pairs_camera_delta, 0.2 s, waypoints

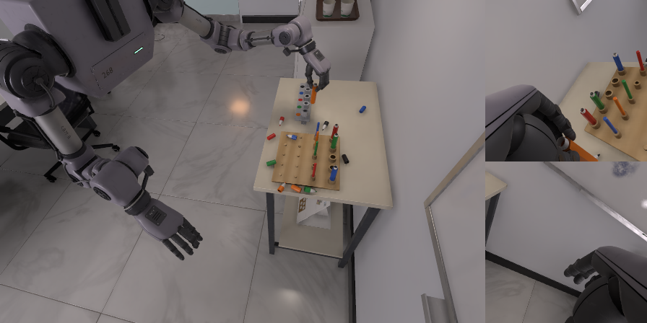R -171 191 699, 10 63 77, 88 31 -36, 96, tips 15 -12 123, 26 105 124, 5 106 125, -16 106 122, -40 102 103. L 286 -296 1028, 10 63 77, -72 -49 49, 11, tips 15 -35 124, 22 -61 125, 5 -60 125, -12 -42 56, -28 -39 51. Base. Camera 849, -10 -63 -77

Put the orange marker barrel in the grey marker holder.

R: position x=+0 y=+0 z=+0 rotation rx=-0.2 ry=+0.0 rz=+0.1 | L: position x=-7 y=-28 z=+51 rotation rx=-0.2 ry=-0.2 rz=+0.1 grip=-11 thumb thumb_x=+1 thumb_y=-13 thumb_z=-5 index index_x=-1 index_y=+7 index_z=-2 middle middle_x=+0 middle_y=+5 middle_z=-2 ring ring_x=+0 ring_y=+0 ring_z=+0 little little_x=+0 little_y=+0 little_z=+0 | base forward=+0 left=+0 turn_left=+0.0
